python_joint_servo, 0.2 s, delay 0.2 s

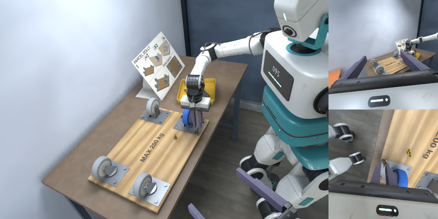R joints 65 40 -74 111 -107 96 4, 412 -158 79, 0 0 -100, 89 -45 0, 16. L joints 10 71 21 81 -35 83 -62, 461 406 427, 46 -89 -7, -89 -46 3, 128. Torso joints 330. Base. Camera 536 686 919, 2 -77 -64, -98 10 -15
right.servo_j([1.141, 0.701, -1.300, 1.930, -1.876, 1.668, 0.067])
right.gripper.move(0.016)
left.servo_j([0.179, 1.234, 0.359, 1.409, -0.602, 1.441, -1.076])
left.gripper.move(0.128)
torso.move(0.330)
base.move(0.000, 0.000, 0.000)

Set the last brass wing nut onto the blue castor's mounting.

right.servo_j([1.225, 0.537, -1.333, 1.575, -1.868, 1.623, -0.447])
